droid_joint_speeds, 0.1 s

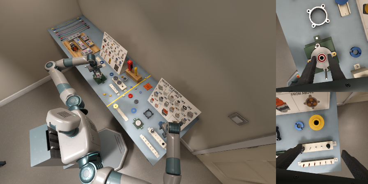R joints 102 43 -91 101 -80 96 -121, 602 -239 152, 0 0 -100, 0 -100 0, 128. L joints 85 109 -80 124 -91 96 -70, 296 626 81, -2 11 -99, 100 9 -1, 37. Torso joints 636. Base. Camera 345 -317 1173, 20 45 -87, 91 -42 -1

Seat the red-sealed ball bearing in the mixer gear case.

[0.00, 0.00, 0.00, 0.00, 0.00, 0.00, 0.00, 0.00, 0.08, -0.11, 0.32, -0.19, 0.29, 0.30, -0.07, 0.71, 0.000, 0.000, 0.000, 0.00]
